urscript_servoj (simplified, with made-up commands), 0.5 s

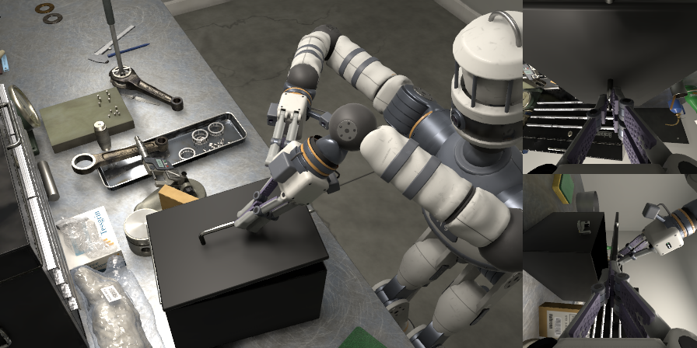R joints 141 83 83 133 -80 -20 99, 424 -145 205, 65 75 -9, 5 7 100, 0. L joints 153 6 84 67 -82 -77 53, 539 -33 234, 65 -17 -74, 19 98 -6, 8. Torso joints 391. Camera 760 452 929, -30 -60 -74, -89 45 0
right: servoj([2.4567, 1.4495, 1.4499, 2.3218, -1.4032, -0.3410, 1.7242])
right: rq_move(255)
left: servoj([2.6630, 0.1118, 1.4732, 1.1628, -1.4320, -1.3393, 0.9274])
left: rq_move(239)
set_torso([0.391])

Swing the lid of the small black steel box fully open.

right: servoj([2.4500, 1.2613, 1.4334, 2.2827, -1.8406, -0.3157, 2.1877])
right: rq_move(254)
left: servoj([2.6579, -0.0858, 1.4956, 0.6933, -1.3247, -1.5026, 0.6724])
left: rq_move(255)
